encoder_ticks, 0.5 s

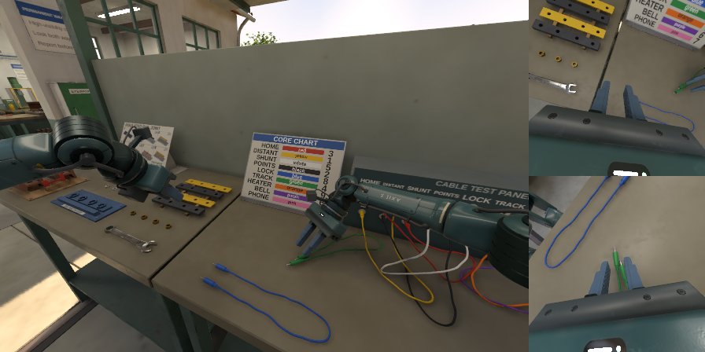R joints 88 24 -99 62 -47 77 -88, 521 -54 54, -31 55 -77, 88 48 -1, 26. L joints 116 72 -96 122 -98 73 42, 478 280 226, 60 -11 -79, -18 -98 0, 26. Torso joints 385. Base. Camera 121 11 464, 90 11 -43, 12 -99 0
3047,2320,919,2757,1512,2921,1044,26,3365,2870,952,3435,932,2873,2522,26,385,0,0,2048

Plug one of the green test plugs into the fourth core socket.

3037,2321,893,2842,1501,2819,1113,26,3350,2869,971,3433,932,2880,2520,26,383,0,0,2048
